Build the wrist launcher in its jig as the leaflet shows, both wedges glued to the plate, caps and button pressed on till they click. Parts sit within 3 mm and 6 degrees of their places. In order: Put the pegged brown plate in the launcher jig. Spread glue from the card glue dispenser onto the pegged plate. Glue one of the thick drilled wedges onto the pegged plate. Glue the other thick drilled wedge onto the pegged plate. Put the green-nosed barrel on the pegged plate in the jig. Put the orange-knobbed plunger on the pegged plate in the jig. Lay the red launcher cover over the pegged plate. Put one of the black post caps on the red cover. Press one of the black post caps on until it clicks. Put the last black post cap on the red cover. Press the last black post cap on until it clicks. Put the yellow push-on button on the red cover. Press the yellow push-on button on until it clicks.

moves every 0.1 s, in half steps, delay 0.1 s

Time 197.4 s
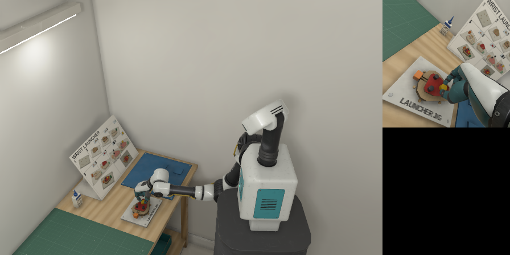C536 R441852565500600499408500538005t515533624i516562625m506544567r490540559l479539554e542808539

Rm500500497r500501498l500501498
hold
R501498496
Rm500501498r499501499l500501499
R500500497
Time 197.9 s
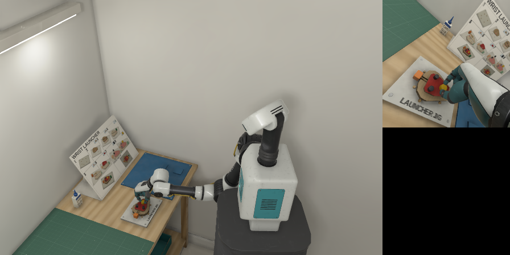C536 R441852565500600499408500538005t515533624i516562625m506544564r490541557l479540552e542808539

hold
R501500498m500501500r500502499l500501500
R501500498t500506499i500495499r500501500
Rt501500500i500499500m500499500r500499500l500499500
Rt500498500i500502500m500499500l500499500
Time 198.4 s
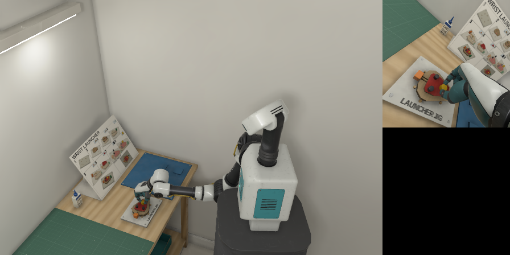C536 R441852564499600499408500538006t515532625i515562625m507545563r490543556l478542551e542808539

R498498499t500496500i500504500
Rt500493500i500505500m500500502r500499502l501500501
Ri500505500m500499506r500499504l501498503
Rt500497500i500502500m500498507r500499507l501499505
